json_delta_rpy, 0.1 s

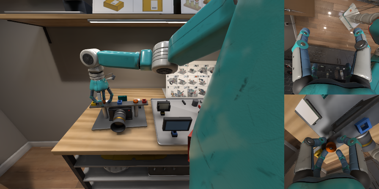R 531 -300 122, 1 -1 -100, -72 69 -1, 39, tips 0 -26 123, 26 0 123, 0 26 123, -23 0 122. L 324 424 627, 0 0 -100, 0 -100 0, 126, tips 0 73 123, 73 0 123, 0 -73 123, -73 0 123. Base. Head -55 28. Camera 128 -75 386, 51 -72 -47, -82 -57 0

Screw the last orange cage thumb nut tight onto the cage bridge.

{"right": {"rotation": {"roll": 0.0, "pitch": 0.0, "yaw": 12.6}, "grip": 0.29, "thumb": {"thumb_x": 0.0, "thumb_y": 2.0, "thumb_z": 0.0}, "index": {"index_x": -3.0, "index_y": 0.0, "index_z": -0.1}, "middle": {"middle_x": 0.0, "middle_y": -2.8, "middle_z": 0.1}, "ring": {"ring_x": 2.4, "ring_y": 0.0, "ring_z": 0.4}}}
